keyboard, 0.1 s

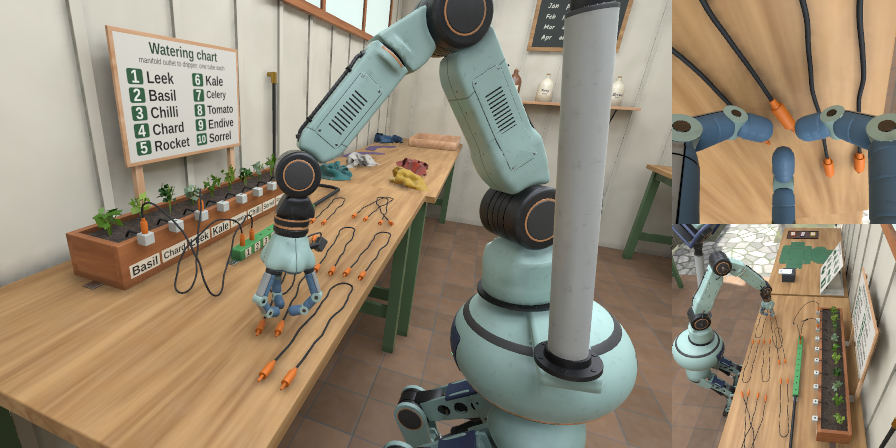R -75 383 558, -7 99 -13, 41 -9 -91, 20, tips 0 -18 132, 16 9 133, -16 9 132. Base. Camera 418, 2 35 94, 100 -6 0

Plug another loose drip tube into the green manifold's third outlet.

> x1
